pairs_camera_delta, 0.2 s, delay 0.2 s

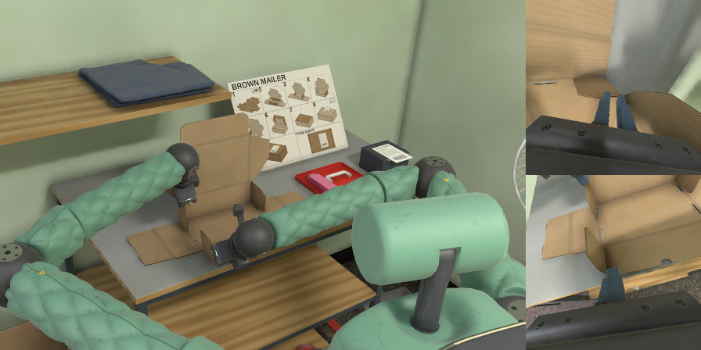R -99 203 1567, -38 30 87, 87 -20 45, 0. L -223 67 1691, -13 49 86, -40 -82 41, 12. Base. Camera 972, 5 -88 -48

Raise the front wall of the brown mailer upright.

R: position x=-19 y=+4 z=-11 rotation rx=-0.1 ry=+0.2 rz=-0.1 | L: position x=-4 y=+8 z=+7 rotation rx=-0.4 ry=-0.4 rz=+0.1 grip=+1 | base forward=+0 left=+0 turn_left=+0.0
